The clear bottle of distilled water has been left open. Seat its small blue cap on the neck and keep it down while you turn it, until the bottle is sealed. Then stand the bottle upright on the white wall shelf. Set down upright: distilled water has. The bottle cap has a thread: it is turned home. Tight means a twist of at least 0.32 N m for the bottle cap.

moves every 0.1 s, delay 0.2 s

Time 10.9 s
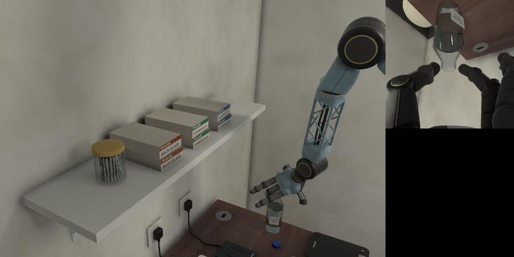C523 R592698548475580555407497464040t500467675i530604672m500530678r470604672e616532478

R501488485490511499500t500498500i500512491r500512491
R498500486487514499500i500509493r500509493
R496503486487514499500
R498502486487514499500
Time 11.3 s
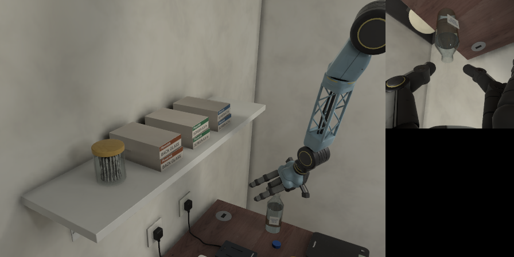C523 R593690541481585550404494474055t500459676i530622659m500538678r470622659e620522473

R498503485486514499500
R498504486486514499500
R498504487486513499500
R498503487487513498500
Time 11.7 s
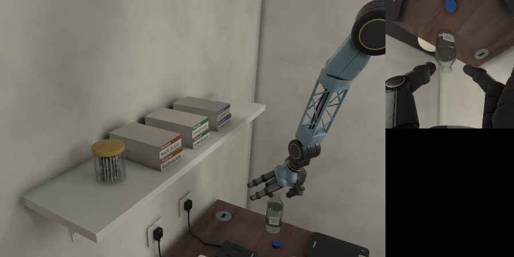C523 R592691535490593536400492495055t500460676i530625657m500538678r470625657e619521468

R498502487487514499500
R498503486487514499500
R499504487486514499500
R499514487487513499500e494515508
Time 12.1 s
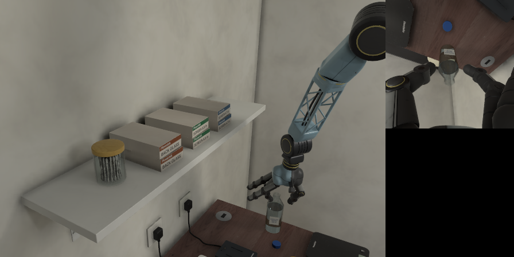C523 R591692529497598519401494516055t500460676i530625657m500538678r470625657e616523464

R498527486488512499500e492524515
R499541488491509500500e490532519
R500549491e491536521
R501550494
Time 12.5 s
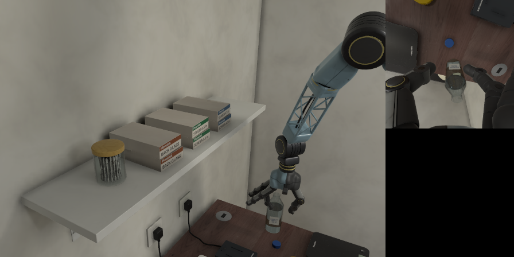C523 R590700523500600502406500534055t500460676i530625657m500538678r470625657e613529467

R500545495
R500535497500500500500
R500524498
R500514498
